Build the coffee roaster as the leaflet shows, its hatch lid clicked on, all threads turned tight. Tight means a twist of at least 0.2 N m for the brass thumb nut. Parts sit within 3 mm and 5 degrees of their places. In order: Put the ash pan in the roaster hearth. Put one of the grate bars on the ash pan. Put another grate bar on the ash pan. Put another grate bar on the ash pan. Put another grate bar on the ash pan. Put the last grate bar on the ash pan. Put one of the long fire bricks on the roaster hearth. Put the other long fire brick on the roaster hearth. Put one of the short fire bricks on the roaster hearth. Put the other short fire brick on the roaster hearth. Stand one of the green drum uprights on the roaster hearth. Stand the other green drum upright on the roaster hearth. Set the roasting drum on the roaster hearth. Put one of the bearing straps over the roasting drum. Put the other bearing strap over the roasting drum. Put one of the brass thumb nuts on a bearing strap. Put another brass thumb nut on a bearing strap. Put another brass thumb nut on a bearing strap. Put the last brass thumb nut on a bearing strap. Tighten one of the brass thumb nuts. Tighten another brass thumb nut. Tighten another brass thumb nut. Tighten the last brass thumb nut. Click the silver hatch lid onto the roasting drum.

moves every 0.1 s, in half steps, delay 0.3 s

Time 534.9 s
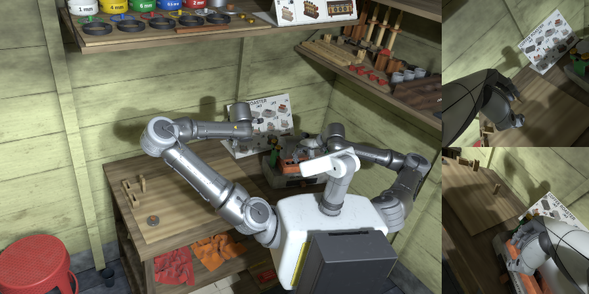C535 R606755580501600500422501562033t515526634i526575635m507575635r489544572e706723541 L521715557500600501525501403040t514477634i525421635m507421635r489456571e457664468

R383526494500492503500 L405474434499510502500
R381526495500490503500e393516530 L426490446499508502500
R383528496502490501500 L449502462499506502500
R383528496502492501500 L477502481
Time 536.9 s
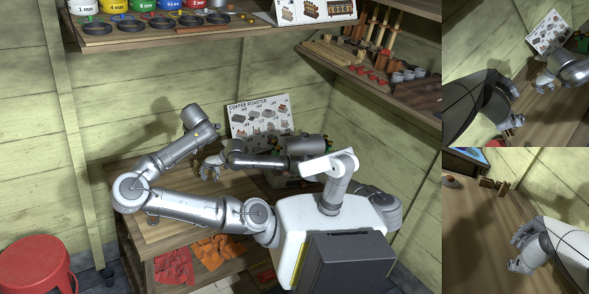C535 R506783576500600500408500539033t515526634i526575635m507575635r489544572e616734546 L488708536500600500513500401040t514477634i525421635m507421635r489456571e448681435

R504496501
L504496498
hold
hold
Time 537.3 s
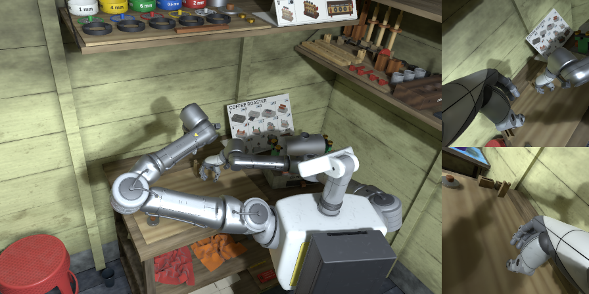C535 R506783576500600500408500539033t515526634i526575635m507575635r489544572e616734546 L488708535500600500513500401040t514477634i525421635m507421635r489456571e448681435

hold
B499502506
B498505519
B497510535
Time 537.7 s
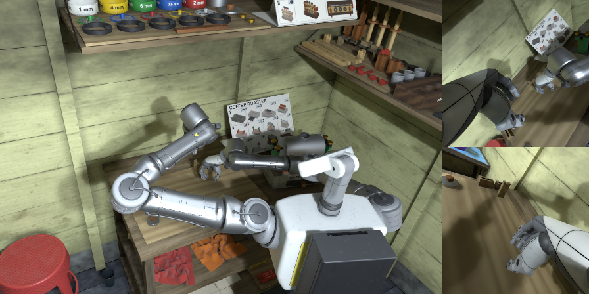C535 R506782577500600500408500539033t515526634i526575635m507575635r489544572e616734546 L488708535500600500513500401040t514477634i525421635m507421635r489456571e448681435

B495514550
B493517560
B492519566
B493519567
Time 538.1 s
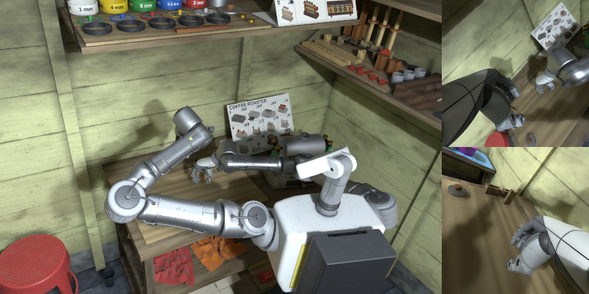C535 R489782565500600500405500530033t515526634i526575635m507575635r489544572e601734546 L475708523500600500523500403040t514477634i525421635m507421635r489456571e444681418

L507496500500502500500 B493517563
B494515555
L507498500500500500500 B495512543
B497507527
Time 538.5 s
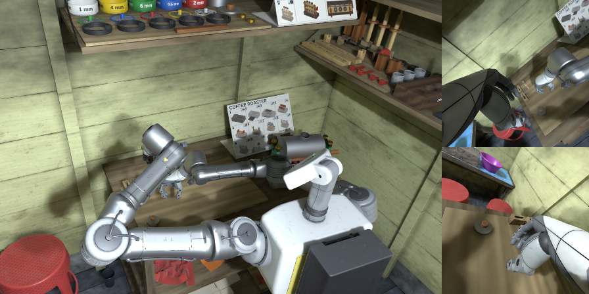C535 R460782539500600500401500513033t515526634i526575635m507575635r489544572e578734541 L454708495500600501539500408040t514477634i525421635m507421635r489456571e442681392

B499503511
L507496505
hold
hold
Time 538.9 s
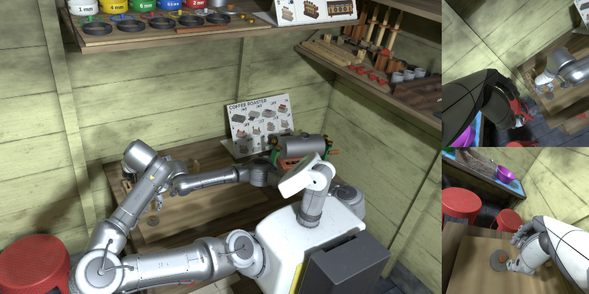C535 R445782521500600501400500502033t515526634i526575635m507575635r489544572e558734535 L444708476501600501549501413040t514477634i525421635m507421635r489456571e444681368

hold
hold
R504498498
hold
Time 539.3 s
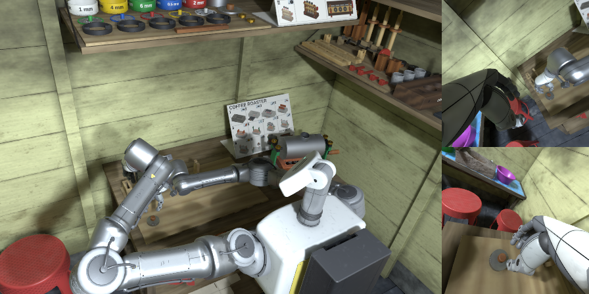C535 R445782522500600500400500502033t515526634i526575635m507575635r489544572e558734535 L444708477500600500549500413040t514477634i525421635m507421635r489456571e444681368

hold
hold
R505508496
R506520495
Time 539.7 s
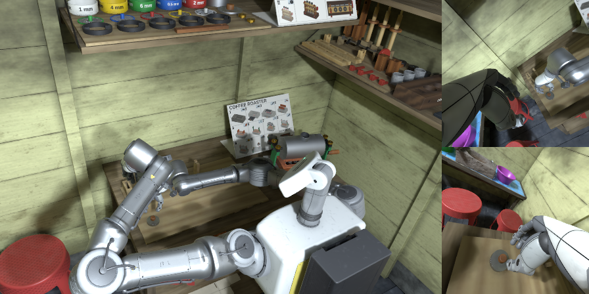C535 R445783522500600500400500502033t515526634i526575635m507575635r489544572e558734535 L444708477500600500549500413040t514477634i525421635m507421635r489456571e444681368

R508528496
R507528497
R504530498
R504532498
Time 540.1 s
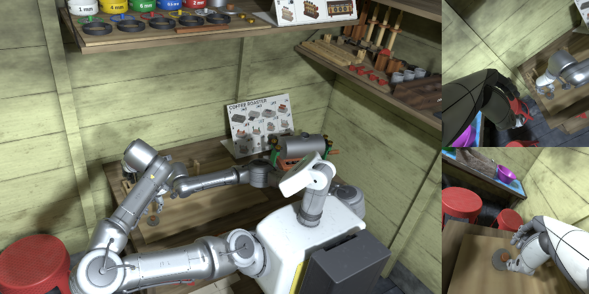C535 R446787521500600500400500502033t515526634i526575635m507575635r489544572e559737535 L444708476500600501549500413040t514477634i525421635m507421635r489456571e444681368

R504526498
R503516500
R503506500
hold
